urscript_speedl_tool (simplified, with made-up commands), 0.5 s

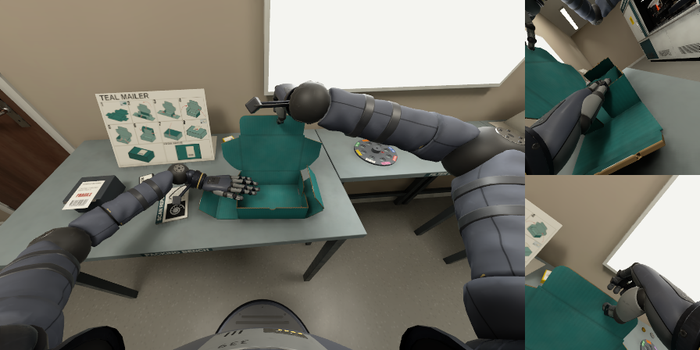R 48 273 496, -7 88 47, -9 -47 88, 26, tips 15 26 124, 21 67 125, 4 67 125, -13 68 121, -27 70 109. L -99 554 367, 49 87 -9, -87 49 1, 26, tips 51 -106 75, 27 -144 97, 4 -150 106, -18 -144 98, -40 -123 85. Base. Head 0 48. Camera 1411, 0 74 67, 100 0 0

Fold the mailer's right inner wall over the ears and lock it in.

right: speedl(in_tool([0.000, -0.011, 0.013, 0.00, 0.00, 0.00]), a=5)
right: rq_move(192)
right: set_thumb([0.000, 0.003, 0.000])
right: set_index([-0.001, -0.006, 0.000])
right: set_middle([0.001, -0.005, 0.001])
right: set_ring([0.000, -0.005, 0.000])
right: set_little([0.000, -0.006, 0.000])
left: speedl(in_tool([0.000, 0.000, 0.000, 0.00, 0.00, 0.00]), a=5)
left: rq_move(177)
left: set_thumb([0.004, 0.003, 0.000])
left: set_index([0.000, 0.000, 0.000])
left: set_middle([0.000, 0.000, 0.000])
left: set_ring([0.000, 0.000, 0.000])
left: set_little([0.000, -0.001, -0.003])
set_base([0.000, 0.000, 0.000])
set_head([0.00, 0.00])
